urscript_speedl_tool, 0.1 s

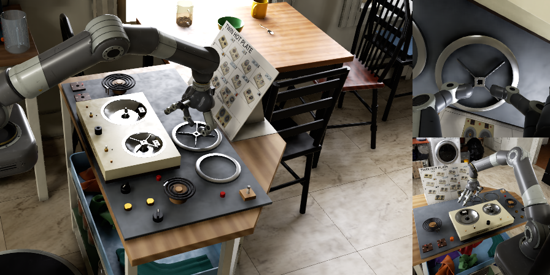R 56 1144 1596, -2 100 2, -69 -3 73, 29, tips 0 -27 158, 30 124 157, 0 25 161, -30 125 157. Base. Camera 2050, 5 59 80, 100 -8 0

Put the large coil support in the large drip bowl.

speedl(in_tool([-0.001, -0.002, 0.011, 0.00, 0.00, 0.00]), a=5)
rq_move(206)
set_thumb([0.000, 0.000, 0.000])
set_index([0.000, 0.000, 0.000])
set_middle([0.000, 0.000, 0.000])
set_ring([0.000, 0.000, 0.000])
set_base([0.000, 0.000, 0.00])
